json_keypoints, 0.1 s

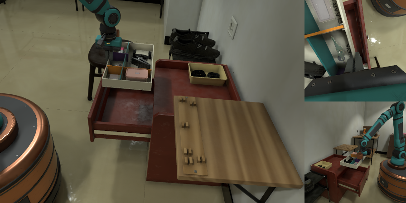R 505 374 603, 0 0 -100, -100 0 0, 4. Base. Camera 691 -646 1209, 3 78 -63, 100 3 8
{"arm": {"points": [505.4, 373.6, 723.4, 517.0, 373.8, 603.4, 493.2, 373.9, 603.5]}, "base": [0.0, 0.0, 0.000]}

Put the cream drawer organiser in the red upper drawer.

{"arm": {"points": [499.2, 377.7, 670.9, 510.6, 378.4, 551.0, 490.6, 378.5, 550.8]}}
